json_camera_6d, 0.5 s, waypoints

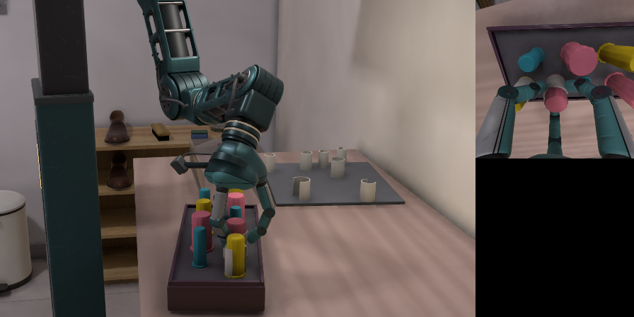R -3 126 1007, 0 95 30, 52 -25 81, 35, tips 0 -24 152, 23 14 152, -22 13 152. Base. Camera 1279, 1 -96 -29
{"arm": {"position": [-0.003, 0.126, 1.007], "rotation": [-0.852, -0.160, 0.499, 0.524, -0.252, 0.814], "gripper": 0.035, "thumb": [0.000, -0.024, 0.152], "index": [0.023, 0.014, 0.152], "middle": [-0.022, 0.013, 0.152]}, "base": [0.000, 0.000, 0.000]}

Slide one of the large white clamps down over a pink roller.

{"arm": {"position": [-0.003, 0.112, 1.004], "rotation": [-0.852, -0.162, 0.498, 0.523, -0.253, 0.814], "gripper": 0.044, "thumb": [0.000, -0.031, 0.152], "index": [0.029, 0.016, 0.152], "middle": [-0.027, 0.016, 0.152]}, "base": [0.000, 0.000, 0.000]}
